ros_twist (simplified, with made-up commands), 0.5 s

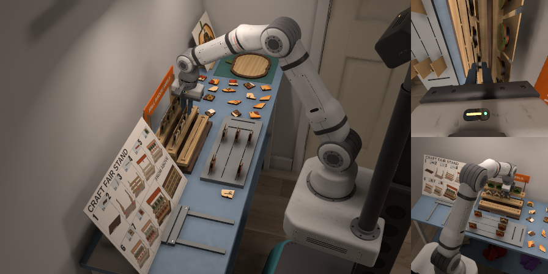R 635 -82 931, 9 0 -100, 99 13 8, 12. Camera 1 1181 2010, 31 -69 -65, -92 -40 -1

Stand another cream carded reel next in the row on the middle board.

twist: {linear: {x: 0.000, y: 0.000, z: 0.000}, angular: {x: 0.00, y: 0.00, z: 0.00}}
gripper: {position: 0.026}
